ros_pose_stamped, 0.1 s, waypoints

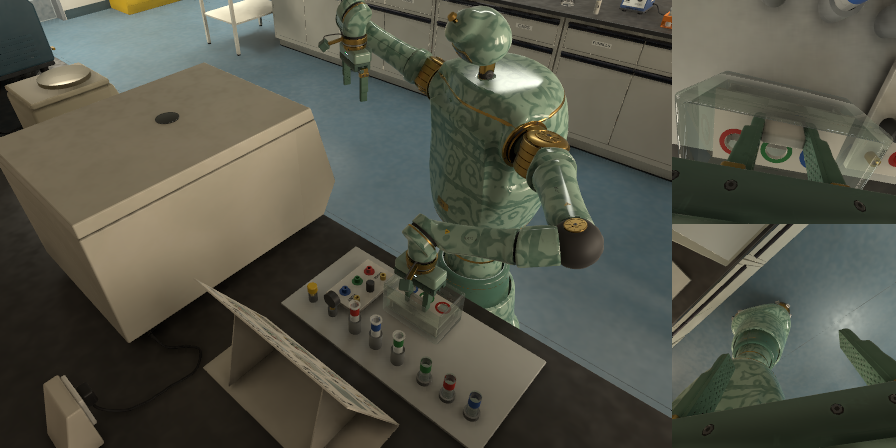R 328 -248 361, 0 0 -100, 0 -100 0, 110. L 410 318 78, 0 0 -100, 42 -91 0, 39. Base. Camera 850 1004 990, -26 -72 -64, -93 36 -3
right_pose: {position: {x: 0.3282, y: -0.2484, z: 0.3611}, orientation: {x: -1.000, y: 0.000, z: 0.000, w: 0.000}}
right_gripper: {position: 0.1100}
left_pose: {position: {x: 0.4097, y: 0.3180, z: 0.0778}, orientation: {x: 0.976, y: 0.216, z: -0.001, w: 0.000}}
left_gripper: {position: 0.0391}
base: {forward: 0.0000, left: 0.0000, turn_left: 0.000}

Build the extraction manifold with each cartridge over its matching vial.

right_pose: {position: {x: 0.3286, y: -0.2484, z: 0.3610}, orientation: {x: -1.000, y: 0.000, z: 0.000, w: 0.000}}
left_pose: {position: {x: 0.4097, y: 0.3189, z: 0.0764}, orientation: {x: 0.976, y: 0.216, z: 0.000, w: 0.002}}
left_gripper: {position: 0.0501}
base: {forward: 0.0003, left: -0.0002, turn_left: 0.000}
